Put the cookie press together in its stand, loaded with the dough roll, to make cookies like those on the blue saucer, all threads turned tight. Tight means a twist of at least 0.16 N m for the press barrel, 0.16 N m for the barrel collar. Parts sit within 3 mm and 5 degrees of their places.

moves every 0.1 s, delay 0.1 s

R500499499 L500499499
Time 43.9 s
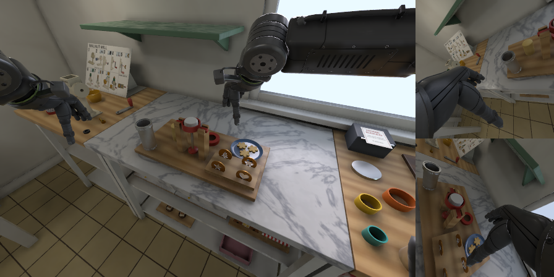C540 R515558346500600500480500598080t513490603i518589604m503590605r489590602l476588586e589513292 L419559330500600500520500402080t513510603i518411604m503410605r489410602l476412586e391505239 E488539

R500497499 L500497499
R501491499e499492501 L501491499e500492501
R501482499e500483501 L501482499e500483501
R501474499e500476501 L501474499e501475501
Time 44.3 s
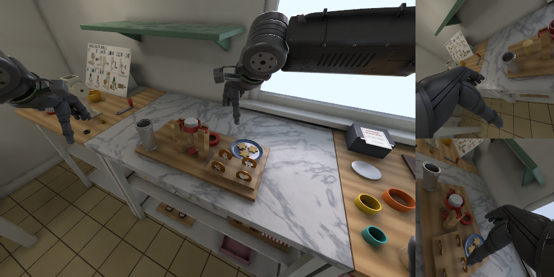C540 R515557346500600500480500598080t513490603i518589604m503590605r489590602l476588586e589513291 L419559330500600500520500402080t513510603i518411604m503410605r489410602l476412586e391505239 E488540

R500469498e499473500 L500468498e501473500
R500470499e499474500 L500470499e501474501
R500472499e499475500 L500473499e501475501
R500475499e499476501 L500476499e500476502
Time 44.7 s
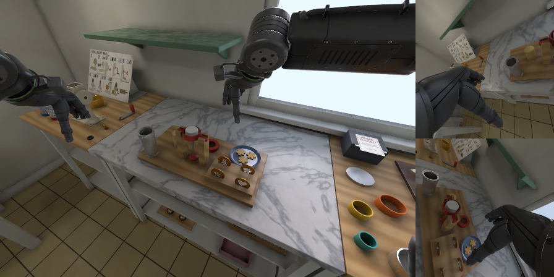C540 R515556347500600500480500598080t513490603i518589604m503590605r489590602l476588586e589513291 L419557330500600500520500402080t513510603i518411604m503410605r489410602l476412586e391505239 E488539

R500476499e499476501 L501475499e500476502
R500476499e500476501 L501475499e500476502
R501479499e500477501 L500479499e500476502
R501486499e500482502 L500486499e500481502
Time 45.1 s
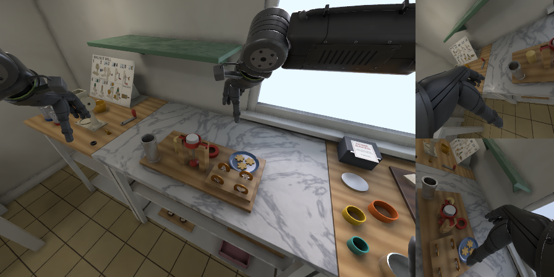C540 R515556347500600500480500598080t513490603i518589604m503590605r489590602l476588586e589513291 L419557330500600500520500402080t513510603i518411604m503410605r489410602l476412586e391505239 E488539

hold
hold
hold
hold
hold
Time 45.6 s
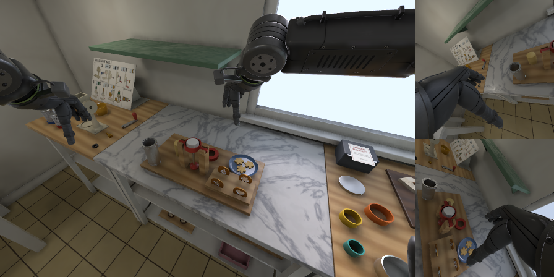C540 R515558347500600500480500598080t513490603i518589604m503590605r489590602l476588586e589513291 L419559330500600500520500402080t513510603i518411604m503410605r489410602l476412586e391504239 E488539

B500501499
B502505493
B505512481
B509519468
B513527456
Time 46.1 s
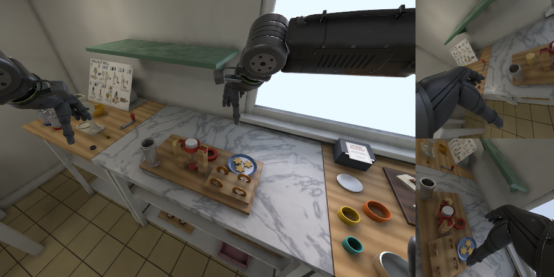C540 R515558347500600500480500598080t513490603i518589604m503590605r489590602l476588586e588513292 L419559330500600500520500402080t513510603i518411604m503410605r489410602l476412586e390504239 E488539

B516533446
B518538438
R499499498 B520541432
B521544428
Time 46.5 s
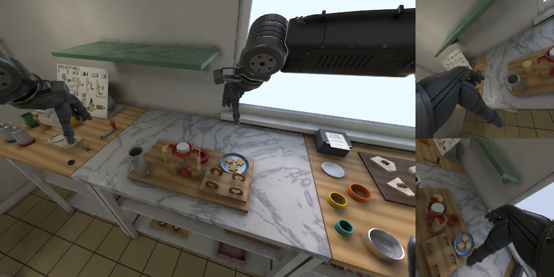C540 R515558347500600500480500598080t513490603i518589604m503590605r489590602l476588586e589513292 L419559330500600500520500402080t513510603i518411604m503410605r489410602l476412586e391505239 E488539

B522545426
B522544426
B522543429
B520540434
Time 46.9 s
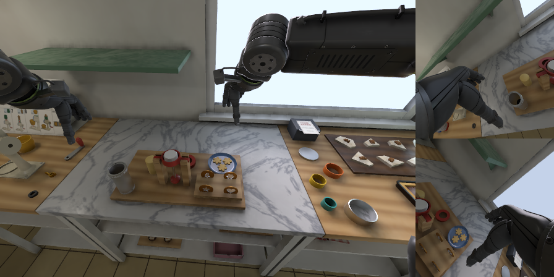C540 R515558347500600500480500598080t513490603i518589604m503590605r489590602l476588586e589513292 L419559330500600500520500402080t513510603i518411604m503410605r489410602l476412586e392504240 E488539

B517536440
L502499498 B514530449
B511524460
B508517472
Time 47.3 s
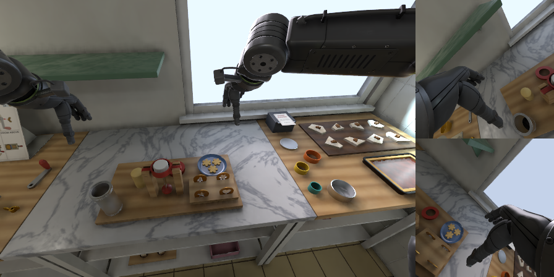C540 R515558346500600500480500598080t513490603i518589604m503590605r489590602l476588586e590513291 L419559330500600500520500402080t513510603i518411604m503410605r489410602l476412586e392504239 E488539

B504510485
hold
hold
hold
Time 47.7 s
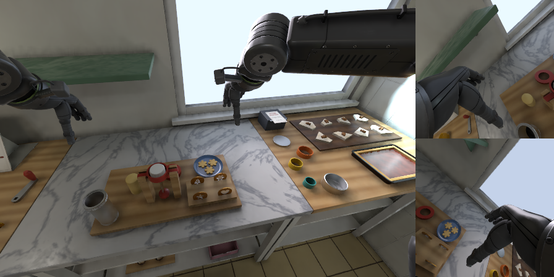C540 R515558346500600500480500598080t513490603i518589604m503590605r489590602l476588586e590513291 L419559330500600500520500402080t513510603i518411604m503410605r489410602l476412586e392504238 E488539

hold
hold
hold
hold
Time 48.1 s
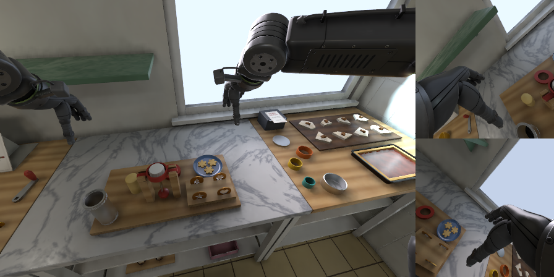C540 R515558346500600500480500598080t513490603i518589604m503590605r489590602l476588586e589513292 L419559330500600500520500402080t513510603i518411604m503410605r489410602l476412586e391504239 E488539

hold
E501500
E517504
E545511
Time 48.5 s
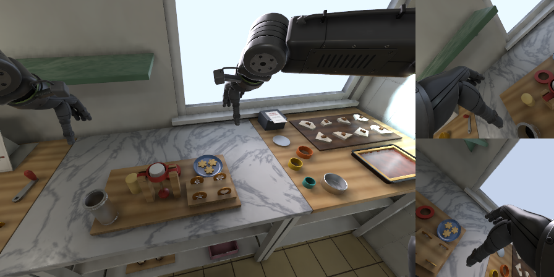C540 R515558346500600500480500598080t513490603i518589604m503590605r489590602l476588586e589513291 L419559330500600500520500402080t513510603i518411604m503410605r489410602l476412586e391504239 E488539

E574518
E589521
E583520
E556513
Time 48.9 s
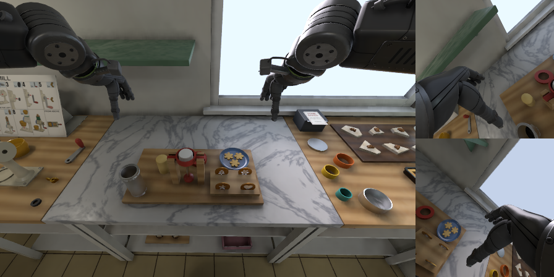C543 R544556339500600500506500600080t513490603i518589604m503590605r489590602l476588586e602511267 L448558347500600500494500400080t513510603i518411604m503410605r489410602l476412586e398503266 E503543

hold
hold
hold
hold
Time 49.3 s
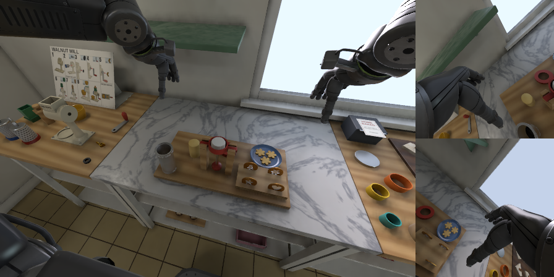C546 R565555329500600500524500597080t513490603i518589604m503590605r489590602l476588586e608510247 L471557355500600500476500403080t513510603i518411604m503410605r489410602l476412586e407502285 E514546

hold
hold
R510500496
R520500494
R533499491
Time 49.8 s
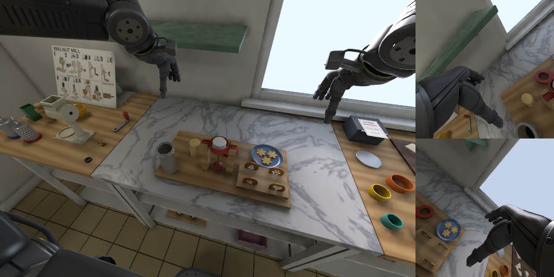C546 R566555328500600500525500597080t513490603i518589604m503590605r489590602l476588586e609511246 L472557355500600500475500403080t513510603i518411604m503410605r489410602l476412586e407502285 E514546

R541499489
R541500488
R535500490e513513481
R521500493
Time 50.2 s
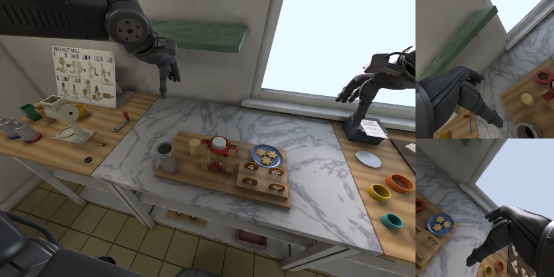C546 R581555325500600500525500597080t513490603i518589604m503590605r489590602l476588586e615517239 L472557356500600500475500403080t513510603i518411604m503410605r489410602l476412586e407502286 E514546

R509499496
hold
hold
hold
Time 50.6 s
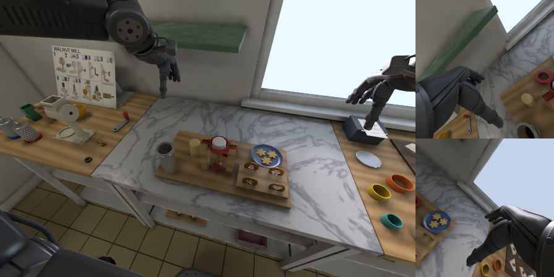C546 R585555323500600500525500597080t513490603i518589604m503590605r489590602l476588586e617519235 L472557356500600500475500403080t513510603i518411604m503410605r489410602l476412586e407502286 E514546

hold
hold
hold
R499498498
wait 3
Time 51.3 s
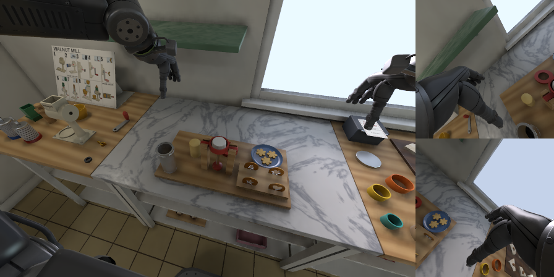C546 R585555323500600500525500597080t513490603i518589604m503590605r489590602l476588586e617518235 L472557356500600500475500403080t513510603i518411604m503410605r489410602l476412586e407502286 E514546

hold
Lr500501500
Li501500500m501500500r500517501l501507503
Li502500500r501544490l503531505
Lm502500500r502553464l506551488
Lr502536457l505545464
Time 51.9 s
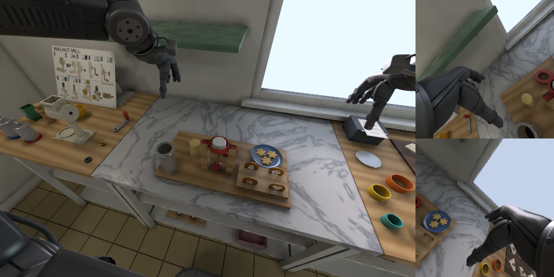C546 R585555323500600500525500597080t513490603i518589604m503590605r489590602l476588586e617518235 L472557356500600500475500403080t513510603i519411604m504410605r490443598l478433591e407502286 E514546

Ll505522461
Ll501503477
Ll500499493
Lr500499496l500500497
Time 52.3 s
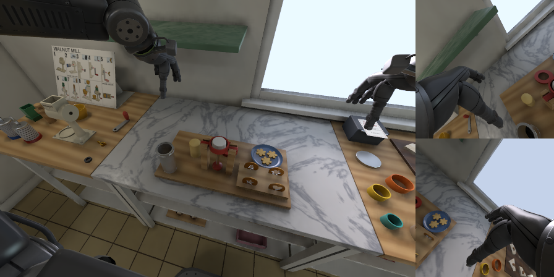C546 R585555323500600500525500597080t513490603i518589604m503590605r489590602l476588586e617518235 L472557356500600500475500403080t513511603i520411604m505410605r492467559l483467552e407502286 E514546

L497499499r500500498l500500499
L491497500501499500500r500500498l500500499
L482494501501497499500r500500499e492501492
L472490502502495499500e487501486
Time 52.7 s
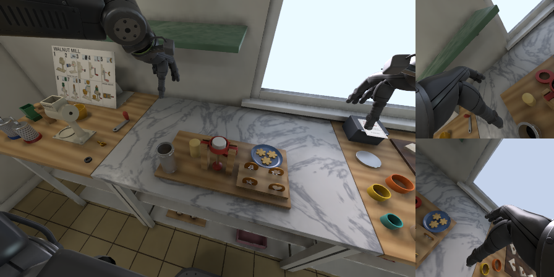C546 R585555323500600500525500597080t513490603i518589604m503590605r489590602l476588586e617518235 L470556356500600500476500403080t513511603i520411604m505410605r492467557l482467550e406502285 E514546

L462488502503494498500e482503481
L453487500503493498500r500500499e477506477
L446488498502492497500e473509473
L441490496502491495500e470515471
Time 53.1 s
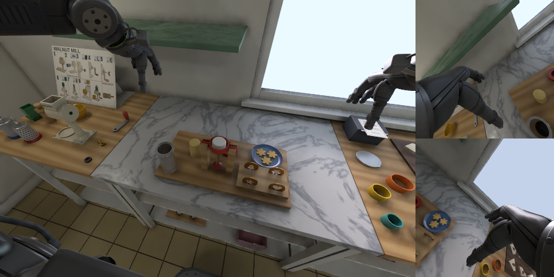C546 R585555323500600500525500597080t513490603i518589604m503590605r489590602l476588586e617518235 L456552357503600503483504401080t513511603i520411604m505410605r492467556l482467550e400504278 E514546

L439494493502491494500e467521469
L440501491501492492500e467528470
L444508489500494490500e468535472
L452517489499496488500e469543477
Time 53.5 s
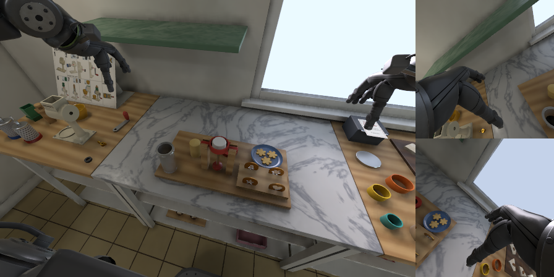C546 R585555323500600500525500597080t513490603i518589604m503590605r489590602l476588586e617518235 L435551355512599506494507400080t513511603i520411604m505410605r492467556l482467550e388511267 E514546

L463524491499499487500
L478531493498503487500e477552492
L493535497498506486500e483554501
L510538502498509487500e489555512
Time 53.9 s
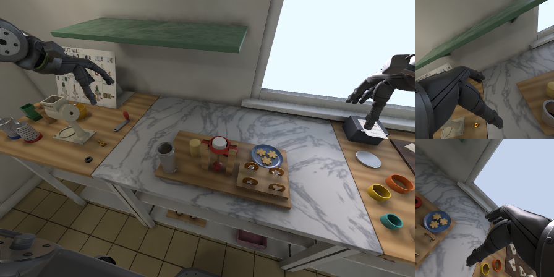C546 R585555323500600500525500597080t513490603i518589604m503590605r489590602l476588586e617518235 L423560352528596505495506400080t513511603i520411604m506410605r492467556l482467550e377528260 E514546

L526537506498513488500e495553522
L541534508499516490500e502547532
L554528509500519493500e509541539
Re500500501 L563521508501522496500e515530544
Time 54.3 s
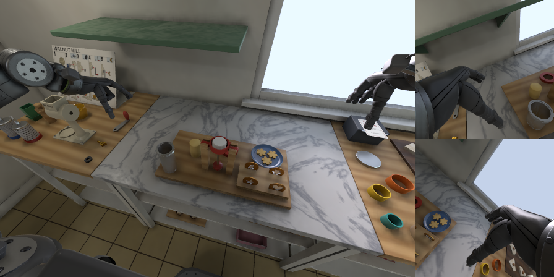C546 R585555323500600500525500597080t513490603i518589604m503590605r489590602l476588586e617518235 L434573354543590497480506402080t513511603i520411604m506410605r492467556l482467550e375547266 E514546

L568513506503523500500e519518547
Re499499501 L571506503505524504500e524505548
Re499499500 L569502500506524507500e527494547
Re499500501 L561499497507522509500e527486541
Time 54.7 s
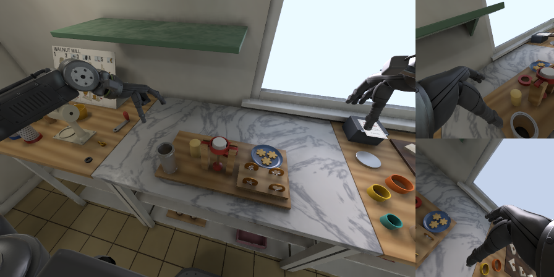C546 R585555323500600500525500597080t513490603i518589604m503590605r489590602l476588586e618519235 L455578356541590488456508411080t513511603i520411604m506410605r492467556l482467550e381555282 E514546

L552497496508520511500e527479535
L543496496509518513500e526474530
L534495496509516513500e524472524
L526495497508513513500e523470519
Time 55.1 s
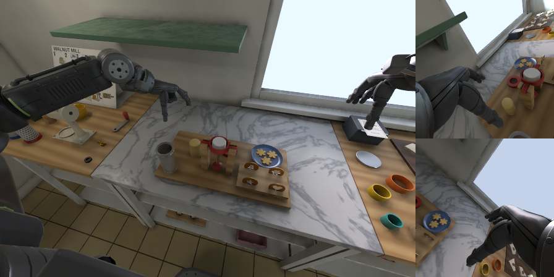C546 R585555323500600500525500597080t513490603i518589604m503590605r489590602l476588586e617518235 L474578356525596488433508426080t513511603i520411604m506410605r492467556l482467550e390549296 E514546

R500500499 L519495498508511513500e520471514
L512495499507508512500e517475510
L507495500506506510500e513479506
L504496500505505507500e511482504
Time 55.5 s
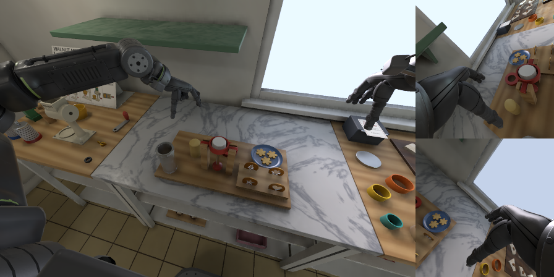C546 R585555323500600500525500597080t513490603i518589604m503590605r489590602l476588586e617518235 L481576355506600496421502438080t513511603i520411604m506410605r492467556l482467550e398538301 E514546

L502497500504503505500
L501498500
hold
L500499499
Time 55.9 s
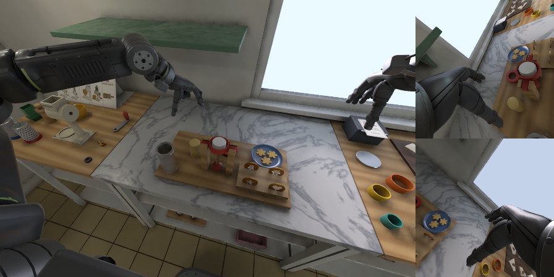C546 R585555323500600500525500597080t513490603i518589604m503590605r489590602l476588586e617518235 L482576356500600500419500441080t513511603i520411604m506410605r492467556l482467550e400533302 E514546

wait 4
L499499498
hold
hold
L500499498
hold
hold
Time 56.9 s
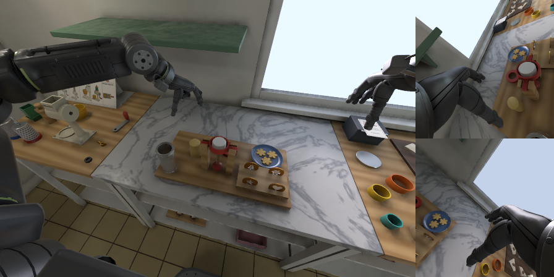C546 R585555323500600500525500597080t513490603i518589604m503590605r489590602l476588586e617518235 L482575356500600500419500441080t513511603i520411604m506410605r492467556l482467550e400533302 E514546

L501508500500504500500t500497501i500505501m500503500
L502519501500508500500t500495501i500508501m500505500
L504532503500513500500m500505500
L505540504500517500500t500495500i500504500m500505500
L506546505500519500500t500495500m500505500e511519513
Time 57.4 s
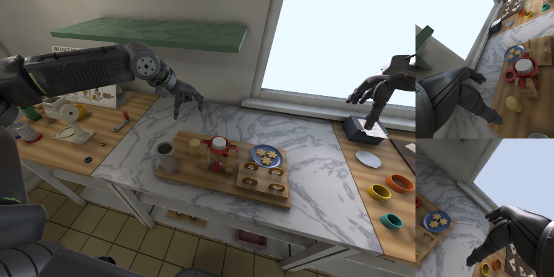C546 R585555323500600500525500597080t513490603i518589604m503590605r489590602l476588586e617518235 L483580356500600500416500446078t513507604i520418605m505414605r492467556l482467550e401536303 E514546

L506547505500519500500t500494501i500503500m500503500
L505542503501515500500t500482501i500509501m500509500r500500498l500500498
L503537501501510500500t500499500i501500500m500501500r500499500l500499500
L501531500t500504499i500497500l500500501
